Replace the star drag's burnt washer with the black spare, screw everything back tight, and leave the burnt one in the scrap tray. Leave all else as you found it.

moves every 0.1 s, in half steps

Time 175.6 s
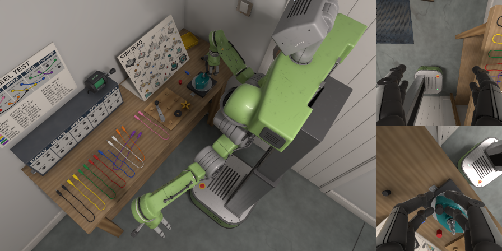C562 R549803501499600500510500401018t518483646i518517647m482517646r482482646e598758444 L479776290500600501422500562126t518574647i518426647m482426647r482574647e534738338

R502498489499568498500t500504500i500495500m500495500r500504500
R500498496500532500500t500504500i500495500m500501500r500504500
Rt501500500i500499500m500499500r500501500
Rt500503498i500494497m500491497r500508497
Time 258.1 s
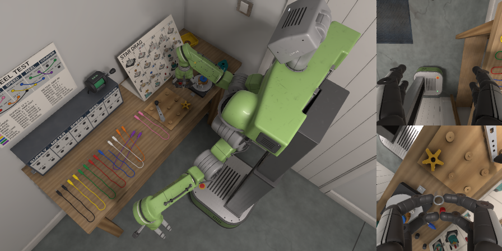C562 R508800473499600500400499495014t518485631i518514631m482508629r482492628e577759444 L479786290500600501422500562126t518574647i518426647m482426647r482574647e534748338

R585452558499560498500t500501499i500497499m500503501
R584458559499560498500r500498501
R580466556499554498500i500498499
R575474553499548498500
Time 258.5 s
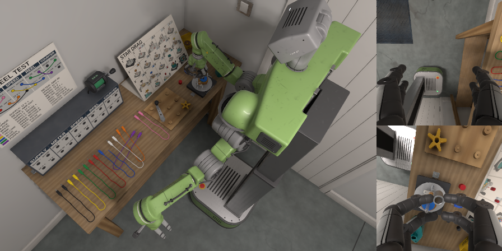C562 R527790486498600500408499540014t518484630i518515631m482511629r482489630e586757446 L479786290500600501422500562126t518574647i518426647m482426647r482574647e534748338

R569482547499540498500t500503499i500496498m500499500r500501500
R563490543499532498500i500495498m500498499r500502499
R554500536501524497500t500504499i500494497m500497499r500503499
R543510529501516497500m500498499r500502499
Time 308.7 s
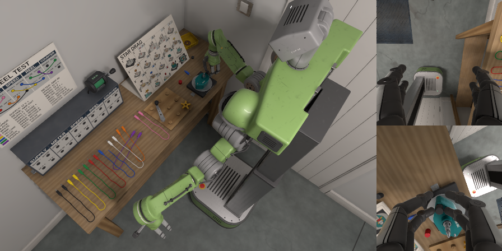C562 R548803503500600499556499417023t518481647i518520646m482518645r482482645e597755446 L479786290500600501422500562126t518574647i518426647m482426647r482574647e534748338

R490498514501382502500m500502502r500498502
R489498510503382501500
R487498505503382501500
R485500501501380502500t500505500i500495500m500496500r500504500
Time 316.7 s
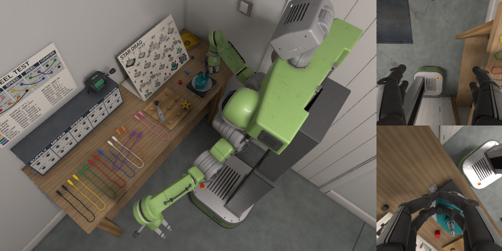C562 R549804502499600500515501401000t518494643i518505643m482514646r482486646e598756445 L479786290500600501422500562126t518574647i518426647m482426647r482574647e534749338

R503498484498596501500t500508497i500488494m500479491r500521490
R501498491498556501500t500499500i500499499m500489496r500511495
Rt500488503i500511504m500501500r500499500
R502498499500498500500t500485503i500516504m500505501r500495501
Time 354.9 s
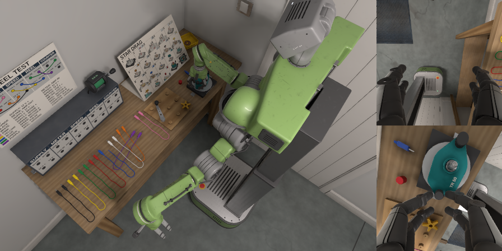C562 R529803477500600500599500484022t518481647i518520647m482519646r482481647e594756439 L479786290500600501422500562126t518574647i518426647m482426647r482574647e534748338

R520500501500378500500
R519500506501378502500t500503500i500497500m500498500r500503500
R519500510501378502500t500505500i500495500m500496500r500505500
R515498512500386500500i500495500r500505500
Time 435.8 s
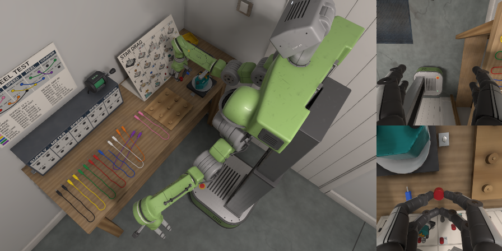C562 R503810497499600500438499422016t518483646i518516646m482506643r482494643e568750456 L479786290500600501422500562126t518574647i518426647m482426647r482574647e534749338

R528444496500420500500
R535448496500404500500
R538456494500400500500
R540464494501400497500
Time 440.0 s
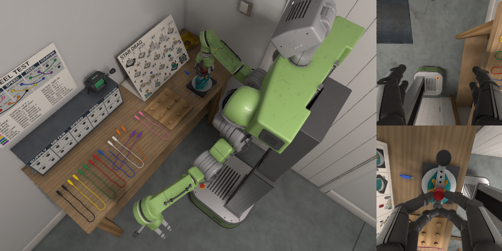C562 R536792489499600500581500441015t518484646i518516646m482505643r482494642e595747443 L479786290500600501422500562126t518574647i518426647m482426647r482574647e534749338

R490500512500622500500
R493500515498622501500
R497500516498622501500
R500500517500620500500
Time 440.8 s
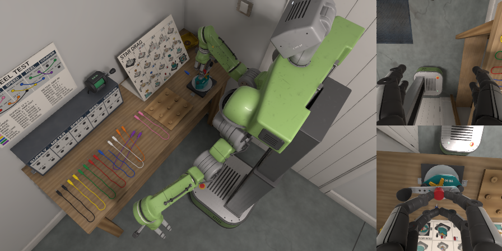C562 R535792495500600500445499416015t518484646i518516646m482505643r482494642e590754448 L479786290500600501422500562126t518574647i518426647m482426647r482574647e534749338

R502494499500504500500
hold
R502494499
hold
Rt500513495i500481492m500490495r500510495
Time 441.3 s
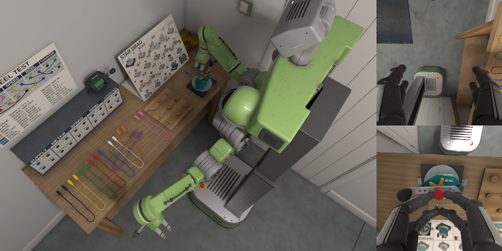C562 R535791495500600500444499417016t518484646i518516647m482505643r482494642e590754448 L479786290500600501422500562126t518574647i518426647m482426647r482574647e534749338

R502498499500506500500t500504499i500493498m500496499r500503499
R503500501500510500500t500499500i500501500m500501500r500499500
R503500501500502500500t500499500m500501500r500499500
R501500497500484500500t500499500i500502500m500502500r500499500
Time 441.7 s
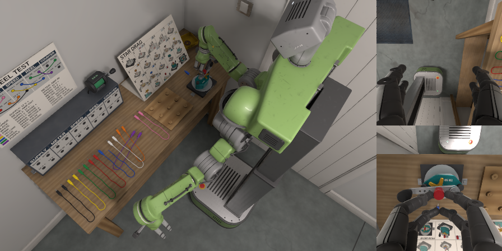C562 R535791496499600500441499419019t518482647i518518647m482507643r482493643e590754448 L479786290500600501421500562126t518574647i518426647m482426647r482574647e534749338

R499500492500444500500t500498500i500502500m500502500r500498500
R497502486500404500500t500495500i500504500m500507501r500493501
R500500483500384500500t500495499m500510502r500490502
R504498482500378500500t500498500m500511503r500489503
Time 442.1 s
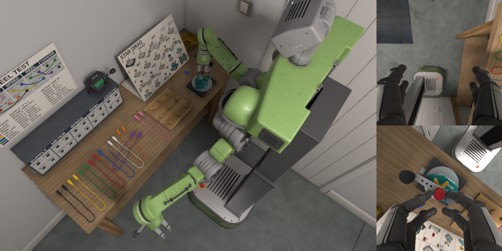C562 R534792493500600499507499400028t518477646i518521647m482514644r482486644e591752446 L479786290500600501422500562126t518574647i518426647m482426647r482574647e534749338

R508498480501378502500m500508502r500492502
R511500483501378502500m500505501
R514500486503378501500m500503501r500497501
R515500490502380499500
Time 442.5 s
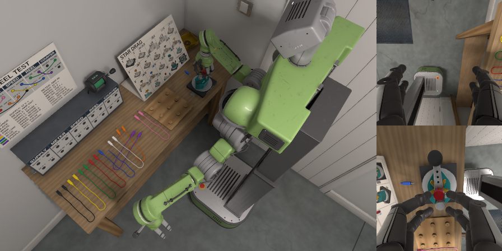C562 R535792490499600500576500434028t518478647i518522647m482521646r482480646e594748443 L479786290500600501421500562126t518574647i518426647m482426647r482574647e534749338

R518500491500380500500
R521500494500378500500
R522498501500378500500
R521498505500378500500t500504500i500496500m500497500r500503500
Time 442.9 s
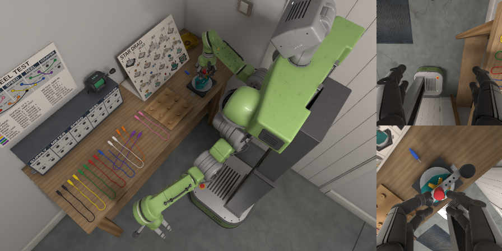C562 R539792489500600500596500528028t518478647i518522647m482522647r482479647e597744441 L479786290500600501422500562126t518574647i518426647m482426647r482574647e534749338

R520500508501380502500t500506500i500494500m500495500r500505500
R516500509501386502500m500495500r500505500
R512498508500422500500t500506500i500494500m500495500r500505500
R506498504500462500500t500502499i500496498m500498499r500501499
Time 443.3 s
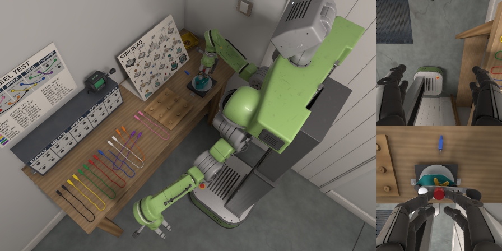C562 R542792490500600500558501582018t518483648i518518648m482516647r482484647e599741440 L479786290500600501422500562126t518574647i518426647m482426647r482574647e534749338

R503500501500494500500t500508497i500488495m500490496r500509496
R499500498500516500500t500514493i500479490m500482492r500517492
R495498493500558500500t500518492i500474488m500478490r500522490
R490498491500598500500m500485493r500515493e496506500
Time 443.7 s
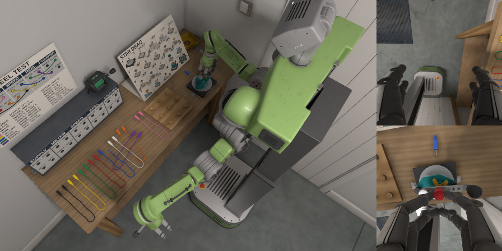C562 R541792489500600500577500564016t518484646i518516646m482505642r482494642e599741440 L479786290500600501422500562126t518574647i518426647m482426647r482574647e534749338

R486498492500618500500t501518493i500474488r500513494
R485498495500620500500
R485498499500622500500
R484498504500622500500
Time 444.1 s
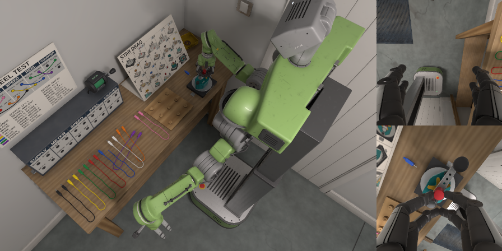C562 R537792488500600500598500482015t519484647i518516646m482505642r482494642e597744441 L479786290500600501422500562126t518574647i518426647m482426647r482574647e534749338

R486498507500622500500
R487498511500622500500
R490498514500622500500
R495498515500622500500
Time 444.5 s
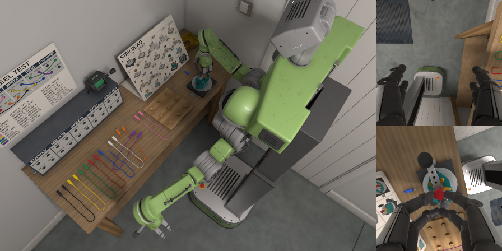C562 R534792491500600500548500412015t519485647i518516647m482505642r482494642e593748444 L479786290500600501422500562126t518574647i518426647m482426647r482574647e534749338

R498498518500620500500
R503498518500622500500
R506498517500622500500
R508498516498614501500t500513494i500481492m500491496r500509496
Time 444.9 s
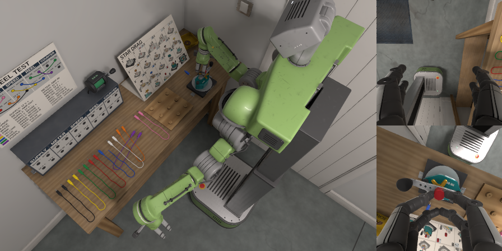C562 R534792494500600500473500404015t519484647i518516647m482505642r482494642e591752447 L479786290500600501422500562126t518574647i518426647m482426647r482574647e534749338

R508498510498578501500t500505498i500493498m500497499r500503499
R506498504500538500500t500499500i500501500m500501500r500499500
R504500499500506500500t500499500i500501500m500501500r500499500
R500500496500484500500t500498500i500501500m500502500r500498500
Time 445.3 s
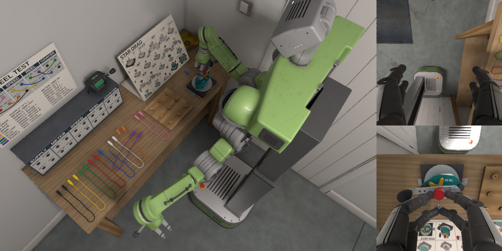C562 R535792496499600500442499419020t519482647i518518647m482507643r482493643e590753448 L479786290500600501422500562126t518574647i518426647m482426647r482574647e534749338

R498500490500442500500t500498500i500502500m500502500r500498500
R497498486500402500500t500495500i500505500m500507501r500493501
R500498483500382500500t500495499i500504499m500510502r500490502
R502500482500380500500t500497500m500510503r500490503
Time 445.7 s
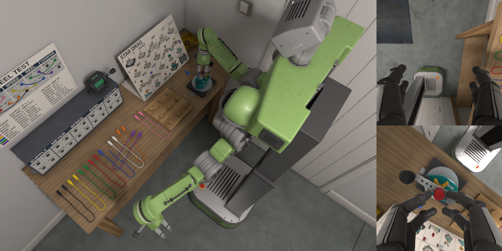C562 R534792493500600499508499400028t519477647i518522647m482515644r482485644e591751446 L479786290500600501422500562126t518574647i518426647m482426647r482574647e534749338

R506500481501378502500m500508503r500492503
R511500483501378502500t500501500m500505502r500495502
R514498486501378502500m500503501r500497501
R517498489500380500500m500502500
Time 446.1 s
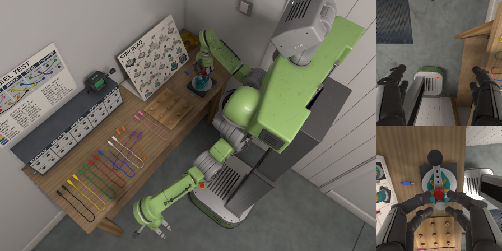C562 R536792489499600500582500443029t519478647i518522646m482521647r482479646e594748443 L479786290500600501422500562126t518574647i518426647m482426647r482574647e534749338

R519500493502380499500
R519500495501378502500r500499500
R521500499501378502500
R521498505500380500500t500503500i500498500m500497500r500503500
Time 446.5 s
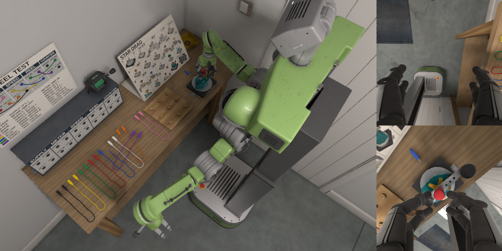C562 R539792489499600500596501527028t519478647i518522646m482522647r482478647e598744441 L479786290500600501422500562126t518574647i518426647m482426647r482574647e534749338

R520498508500378500500t500505500i500492500m500495500r500505500
R517498511500386500500t500505500i500491500
R512500508500422500500t500505500i500496500m500495500r500505500
R506500504501462502500t500501500i500501500m500495500r500505500
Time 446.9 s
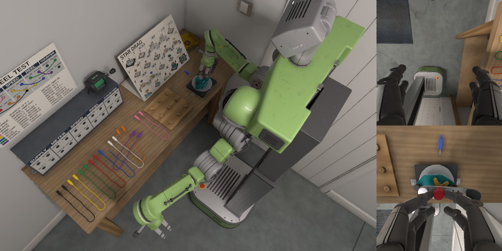C562 R542792490500600499558501582019t519482647i518517647m482516647r482484647e599740440 L479786290500600501422500562126t518574647i518426647m482426647r482574647e534749338

R502500499501492502500t500507497i500491497m500492497r500508497
R501500497500516500500t500513495i500481493m500484493r500516493
R495500493500558500500t500517492i500474488m500479489r500521489
R490498491500598500500m500484492r500516492
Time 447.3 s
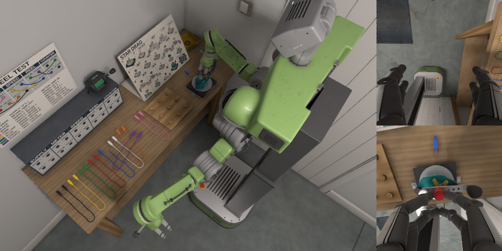C562 R541792489499600500577501564016t519484646i518516646m482506642r482495642e599741440 L479786290500600501422500562126t518574647i518426647m482426647r482574647e534749338

R486498492500618500500t500517492i500474488m500486493r500514493
R485498495500622500500t500517493
R484498497500622500500
R484498502498622501500
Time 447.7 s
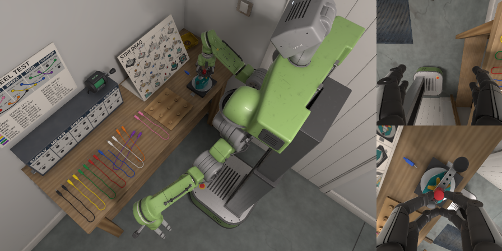C562 R537792489500600500598500482015t519484646i518516646m482506642r482495642e597745441 L479786290500600501422500562126t518574647i518426647m482426647r482574647e534749338

R486498507498622501500
R486498509500622500500
R490498512500622500500
R493498515500620500500
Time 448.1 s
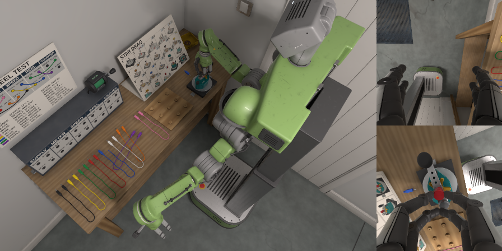C562 R534792491499600500548500412015t519484646i518516646m482506642r482495642e593749444 L479786290500600501422500562126t518574647i518426647m482426647r482574647e534749338

R498498518500620500500
R500498517500622500500
R504500518498622501500
R508498516498614501500t500513495i500481492m500490496r500510496
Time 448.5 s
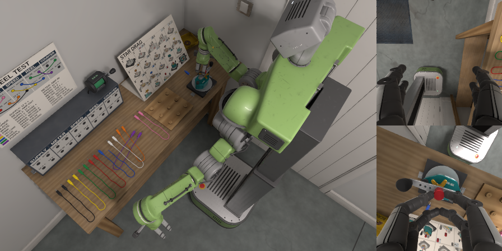C562 R534792495499600500463499407015t519484646i518516646m482506642r482495642e591753447 L479786290500600501422500562126t518574647i518426647m482426647r482574647e534749338

R508498510500578500500t500505499i500493498m500496499r500504499
R506500504500538500500t500499500i500501500m500501500r500499500
R503500501500512500500t500499500i500501500
Rt500498499i500502499m500502499r500498499
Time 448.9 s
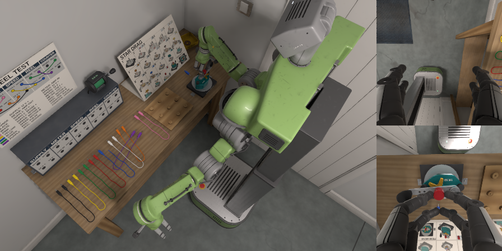C562 R535792496499600500439500421020t519482647i518518647m482507643r482493643e590754448 L479786290500600501422500562126t518574647i518426647m482426647r482574647e534749338

Rt500498500i500502500m500502500r500498500e500486500
Rt500496500i500505500m500507501r500493501
R504498499500500500500t500496500i500503500m500510502r500490502
Rt500498500m500510503r500489503
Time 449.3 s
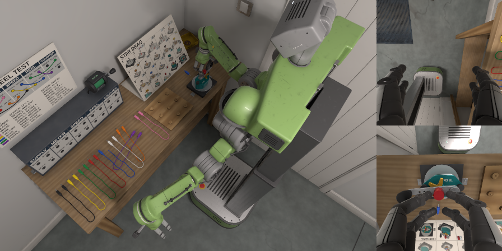C562 R535792496500600500439500420027t519478647i518521647m482513644r482487644e590753448 L479786290500600501422500562126t518574647i518426647m482426647r482574647e534749338

Ri500501500m500508503r500492503
Rm500505502r500495502
R502500499500494500500m500503501r500497501
R500500500500482500500
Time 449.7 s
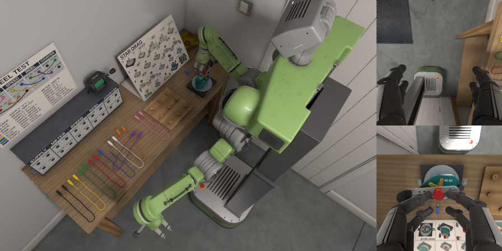C562 R535792495500600500442500419028t519478647i518522646m482521646r482479646e590753448 L479786290500600501422500562126t518574647i518426647m482426647r482574647e534749338

R497500492500442500500
R497498486500402500500m500501500
R499498481500382500500
R503498480501380502500
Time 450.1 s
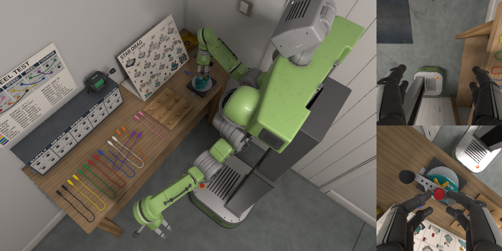C562 R534792492500600500508500400028t519478647i518522646m482522646r482479646e591751446 L479786290500600501422500562126t518574647i518426647m482426647r482574647e534749338

R508500482501380502500
R512500485500380500500
R514500486500378500500
R515498488501378502500
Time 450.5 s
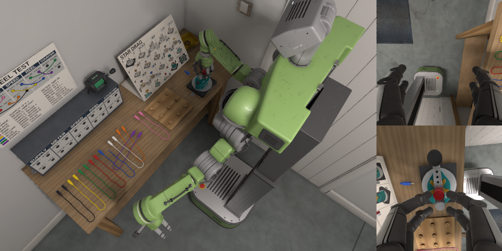C562 R536792489500600499582500443028t519478647i518522646m482522646r482479646e594748443 L479786290500600501422500562126t518574647i518426647m482426647r482574647e534749338

R519498493501378502500
R522500496500378500500
R522500501502378499500
R520498503503380501500t500503500i500498500m500498500r500502500
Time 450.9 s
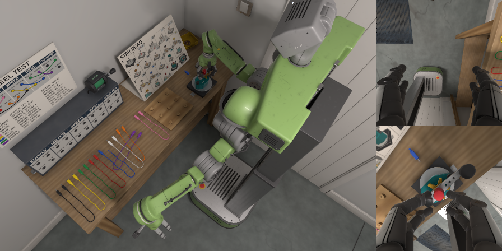C562 R539792489500600500599500517028t519478647i518522646m482522646r482479646e598744441 L479786290500600501422500562126t518574647i518426647m482426647r482574647e534749338

R517498506500380500500t500505500i500495500m500495500r500505500
R516500509500386500500t500505500
R512500508500422500500t500505500i500495500m500495500r500505500
R507500506500462500500t500505500i500501500m500495500r500505500
